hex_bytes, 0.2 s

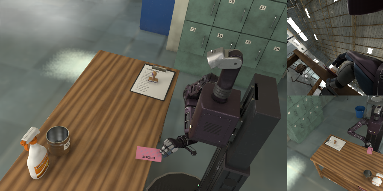R 225 1137 813, -75 43 -51, -35 -91 -24, 42, tips 13 12 104, 20 66 105, 5 67 105, -8 34 56, -18 33 50. Camera 1901, 7 68 73, 99 -11 0

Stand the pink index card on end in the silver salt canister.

7D585B8D47F87FB80B793800800800800800800800800800800800800800800800
